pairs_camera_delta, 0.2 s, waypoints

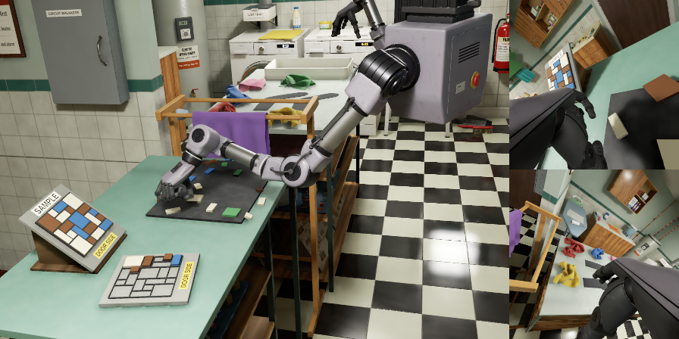R 372 -548 2204, 7 92 39, -72 -23 66, 96, tips 15 -12 123, 26 105 124, 5 106 125, -16 106 122, -40 102 103. L -242 104 1677, 7 95 31, 93 -17 32, 23, tips 15 -20 108, 23 -73 110, 5 -43 74, -11 -40 66, -27 -38 60. Base. Camera 783, -7 -92 -39

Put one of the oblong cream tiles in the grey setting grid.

R: position x=+0 y=+0 z=+0 rotation rx=-0.1 ry=+0.0 rz=+0.0 | L: position x=+23 y=-39 z=+91 rotation rx=+0.8 ry=-2.3 rz=-1.0 grip=+1 thumb thumb_x=+0 thumb_y=+1 thumb_z=+0 index index_x=+0 index_y=+0 index_z=+0 middle middle_x=+0 middle_y=+0 middle_z=+0 ring ring_x=+0 ring_y=+0 ring_z=+0 little little_x=+0 little_y=+0 little_z=+0 | base forward=+0 left=+0 turn_left=+0.0
